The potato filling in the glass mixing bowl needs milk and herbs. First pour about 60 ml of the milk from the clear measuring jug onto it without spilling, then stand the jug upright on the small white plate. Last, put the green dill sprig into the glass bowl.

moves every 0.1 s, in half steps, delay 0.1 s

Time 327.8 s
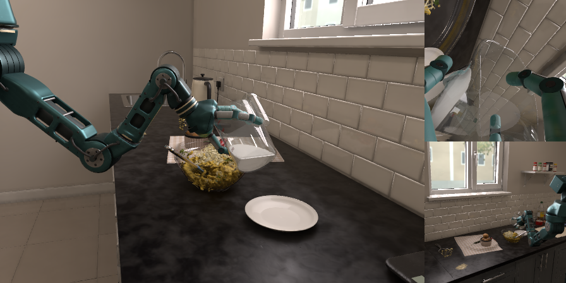C516 R525545450597522505522402500098t500426652i523513650m438536652e430565452

R496488507483500493500t498525503m543488498
R496488507481500493500t498525503m543488498
R495488510481500491500t498526503m543488498
R494490508483500493500t498526503i499500500m543488498
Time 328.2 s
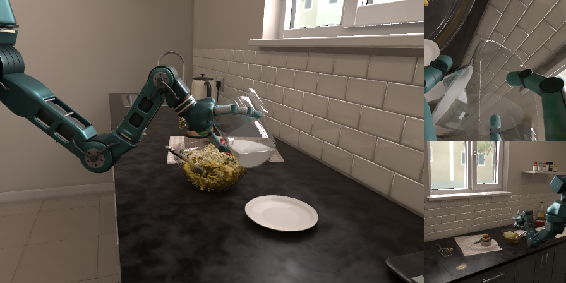C516 R525543452598518503518402511098t500426652i523513650m438536652e429566455

R495492506486500494500t498526503m543488498
R497492505488500495500t498525503m544488498
R497494505491500497500t498525503m543489498
R497494505491500497500t498525503m543489498
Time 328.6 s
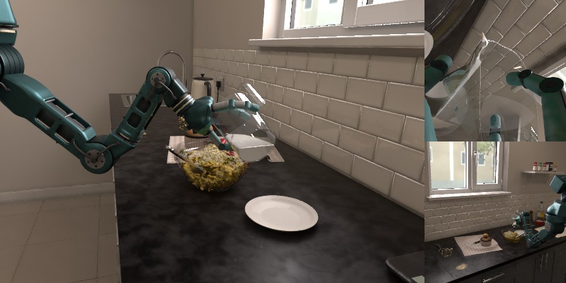C516 R524542453599514502513403521098t500426652i523513650m438536652e427568457

R497494505490500495500t498525503i501500500m543489498
R497494503493500496500t498524503m543489498
Rt498524503m543490498
Rt498524503m543490498
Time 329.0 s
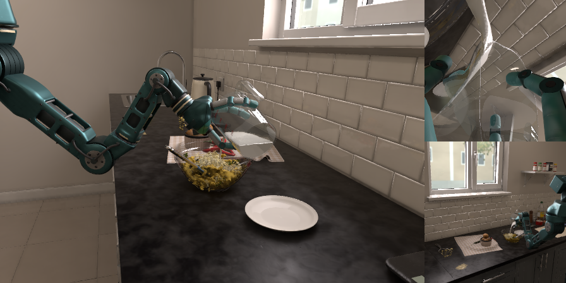C516 R524541454599511501510404526098t500426652i523513650m438536652e427568458

Rt498525503m543489498
Rt498525503m543489498
Rt498525503m544489498
Rt498525503m544490498
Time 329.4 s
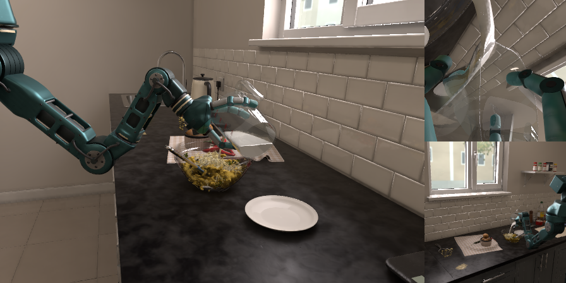C516 R524541454599511501511404527098t500426652i523513650m439536652e427568458

Rt498525503m544490498
Rt498525503i499500500m544490498
Rt498525503m544490498
Rt498525503m544490498
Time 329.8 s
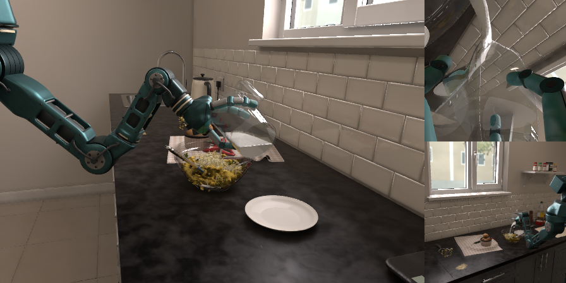C516 R524541454599511501511404526098t500426652i523513650m439535652e427568458

Rt497524503m544490498
Rt497524503m544490498
Rt497524503i501500500m543491498
Rt497524503m543491498
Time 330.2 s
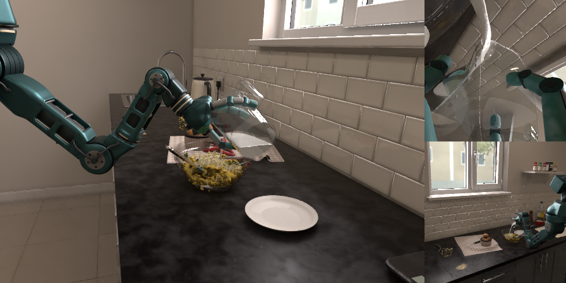C516 R524541454599511501511404526098t500426652i523513650m439535652e427568458

Rt497523503m543491498
Rt497523503m543491498
Rt497524503m544491498
R499500498502500501500t497524503m544491498
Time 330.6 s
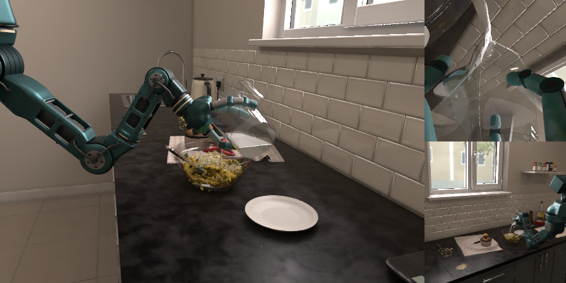C516 R524541454599511501511404526098t500426652i523513650m439535652e427568458

R501502496507500504500t497524503m544491498
R502504493512500507500t497524503m544491498
R503506491517500507500t497524503m544491498
R503508491519500509500t497524503m544491497
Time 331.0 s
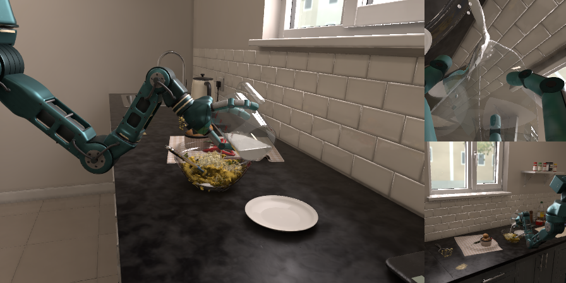C516 R524542453599514502513403521098t500426652i523513650m439535652e427568457

R502508491519500509500t497524503m544491497
R502508493517500507500t497524503m544491497
R502508491515500508500t497524503m544492498
R502506493512498507500t497523503m544492498
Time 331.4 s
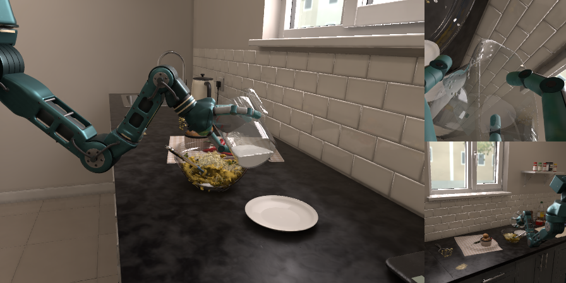C516 R525544451598519504519402507098t500426652i523513650m439535652e429566454

R501502496509498503500t497523503m544492498
R499502498505500503500t497523503m543492498
Rt497523503m543492498
Rt497523503m543493498
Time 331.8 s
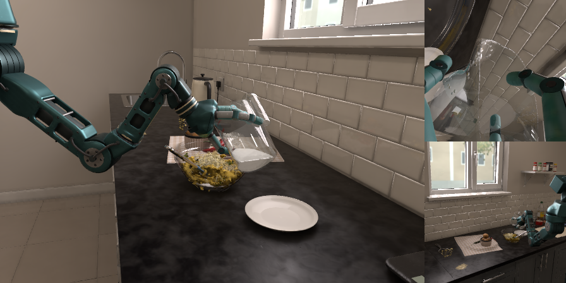C516 R525545450597522506522403499098t500425652i523513650m439535652e430564452

Rt497522503m543493498
Rt497522503m543493498
Rt497522503i501500500m543493498
Rt497522503m543493498
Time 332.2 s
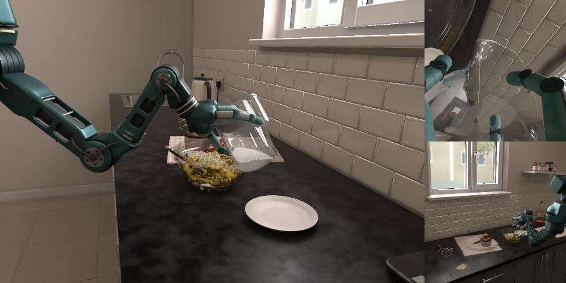C516 R525545450597523506523403499098t500425652i523513650m439535652e430564452

Rt497522503m543493498
Rt497522503m544493498
Rt497523503i499500500m544493498
Rt497523503m544493498
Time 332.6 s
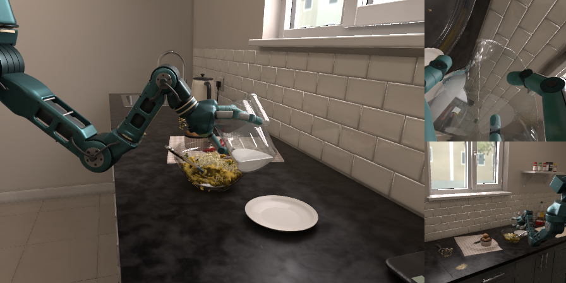C516 R525545450597523506523403499099t500425652i524514650m439535652e430564452

Rt497523503m545493497
Rt497523503m545493497
Rt497523503m544493497
Rt497522503m544493498
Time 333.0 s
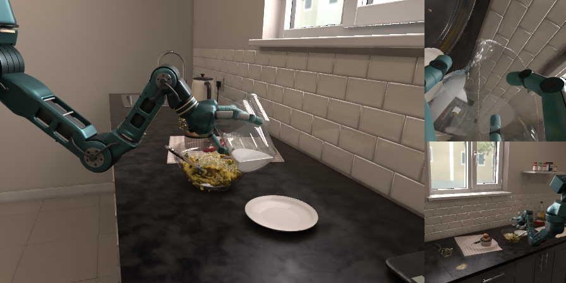C516 R525545450597523506523403499098t500425652i523513650m439535652e430564452

Rt497522503i501500500m544493498
Rt497522503m544494498
Rt497522503m543494498
Rt497522503m543494498
